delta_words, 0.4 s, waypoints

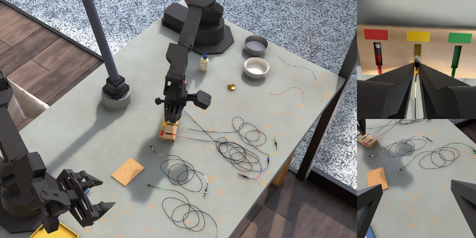R -127 1138 690, 64 62 46, 54 7 -84, 66. L 54 1299 1076, 2 100 -1, 17 0 99, 4. Camera 1338, 4 77 64, 100 -5 0

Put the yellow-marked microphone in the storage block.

R right 0 L left 1 down 2 near 2 tipaway 0 close 2
